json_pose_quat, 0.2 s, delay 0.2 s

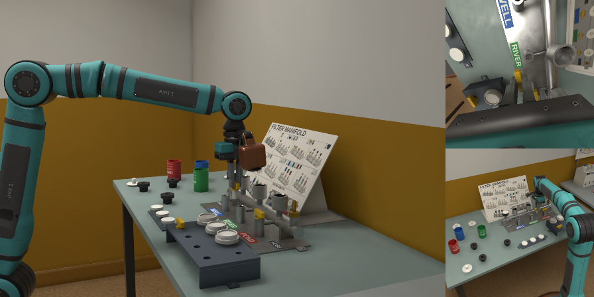R 717 -94 130, -1 -1 -100, 99 12 -1, 11. Camera 380 -1315 439, 24 96 -16, 97 -24 0
{"arm": {"position": [0.717, -0.094, 0.130], "rotation": [0.000, 0.662, 0.750, -0.004], "gripper": 0.011}}

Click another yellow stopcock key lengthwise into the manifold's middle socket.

{"arm": {"position": [0.745, -0.066, 0.104], "rotation": [0.000, 0.662, 0.749, -0.001], "gripper": 0.001}}
